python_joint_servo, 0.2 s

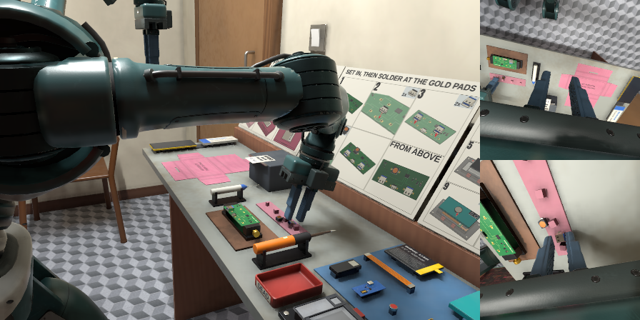R joints 91 5 -114 56 -62 80 -36, 506 -28 30, -27 3 -96, 95 -14 -28, 19. L joints -8 127 46 128 -41 90 -124, 270 226 328, 0 0 -100, 0 100 0, 29. Torso joints 350. Base. Camera 94 -622 388, 40 86 -32, 91 -42 2
right.servo_j([1.589, 0.084, -1.986, 0.983, -1.083, 1.405, -0.632])
right.gripper.move(0.019)
left.servo_j([-0.138, 2.220, 0.794, 2.229, -0.709, 1.573, -2.165])
left.gripper.move(0.029)
torso.move(0.350)
base.move(0.000, 0.000, 0.000)

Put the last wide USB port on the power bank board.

right.servo_j([1.578, 0.085, -1.991, 0.989, -1.091, 1.391, -0.629])
